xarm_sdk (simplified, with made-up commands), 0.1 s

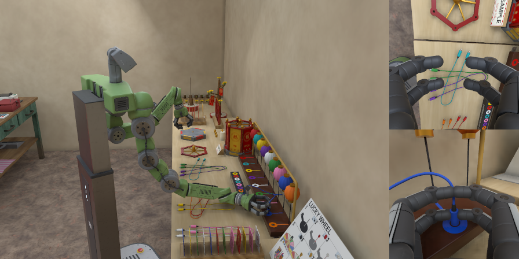R 568 -582 66, 46 -89 3, -89 -46 -2, 0, tips 18 -6 130, 18 5 130, -18 10 128, -18 -11 128. L 560 246 237, 29 3 -96, 87 -42 25, 28, tips 18 22 131, 18 -22 131, -18 -22 131, -18 22 131. Base. Camera -512 -1653 1019, 48 80 -34, 86 -52 0
right.set_servo_cartesian([568.2, -581.7, 65.8, -29.8, -88.2, 147.3])
right.set_gripper_position(0)
right.move_thumb(18.2, -5.5, 129.8)
right.move_index(18.4, 5.2, 129.8)
right.move_middle(-18.4, 10.4, 128.2)
right.move_ring(-18.4, -11.0, 128.2)
left.set_servo_cartesian([560.5, 245.9, 236.5, 165.2, -8.4, 66.8])
left.set_gripper_position(190)
left.move_thumb(18.4, 22.0, 130.6)
left.move_index(18.4, -22.1, 130.9)
left.move_middle(-18.4, -22.1, 130.9)
left.move_ring(-18.4, 22.1, 130.9)
base.move(0.0, 0.0, 0.0)

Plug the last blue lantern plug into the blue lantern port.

right.set_servo_cartesian([568.5, -581.3, 63.8, -28.2, -88.0, 145.6])
right.set_gripper_position(4)
right.move_thumb(18.4, 15.9, 110.1)
right.move_index(18.4, -26.7, 99.4)
right.move_middle(-18.4, -19.9, 101.8)
right.move_ring(-18.4, 19.5, 101.7)
left.set_servo_cartesian([560.5, 246.0, 236.6, 165.1, -8.4, 66.8])
left.set_gripper_position(192)
left.move_thumb(18.4, 22.1, 131.1)
left.move_index(18.4, -22.0, 131.0)
left.move_middle(-18.4, -22.0, 131.0)
left.move_ring(-18.4, 21.9, 131.2)
base.move(0.1, 0.0, 0.0)
